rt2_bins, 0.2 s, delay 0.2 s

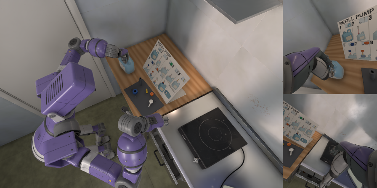R 490 -248 1157, 0 0 -100, 100 0 0, 96, tips 15 -12 123, 21 106 124, 4 106 125, -13 107 122. L 531 305 1026, 0 -1 -100, -70 -71 0, 8, tips 15 -35 124, 24 -58 125, 6 -57 125, -10 -42 59. Base. Camera 385 -422 1870, 15 44 -88, 92 -40 -5

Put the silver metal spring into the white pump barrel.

0 128 128 128 128 128 128 0 128 128 128 128 128 128 128 128 128 128 128 128 132 163 129 127 128 155 255 128 128 128 128 128 128 128 128 128 128 128 128 128 128 128
